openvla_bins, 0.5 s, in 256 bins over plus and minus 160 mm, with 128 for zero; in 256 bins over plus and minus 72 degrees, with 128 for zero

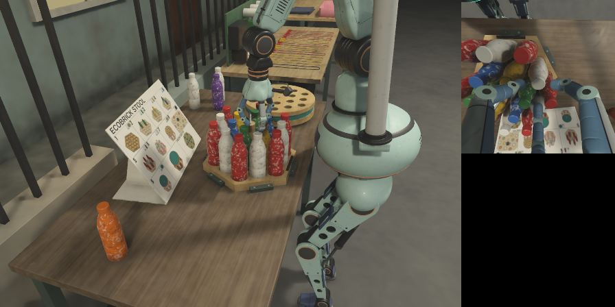R 85 -96 1073, 3 84 54, -75 38 -54, 47, tips 0 -32 146, 27 15 146, -27 16 146. Base. Camera 724, -4 -84 -54

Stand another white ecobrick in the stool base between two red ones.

128 121 124 128 128 128 89 128 128 128 129 129 128 128 128 128 128 128 128
